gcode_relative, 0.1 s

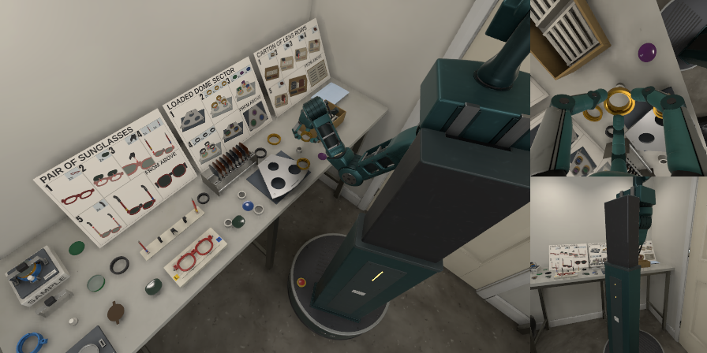R 278 346 103, 10 6 -99, -99 -4 -10, 41, tips 0 -28 152, 26 15 152, -26 15 152. Base. Camera -548 277 965, 55 16 -82, 30 -95 2

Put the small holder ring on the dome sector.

G91 G1 X-20.0 Y13.9 Z0.0 A-0.2 B0.8 C3.5 S26.4
M100 (thumb) 0.0 -1.3 0.7
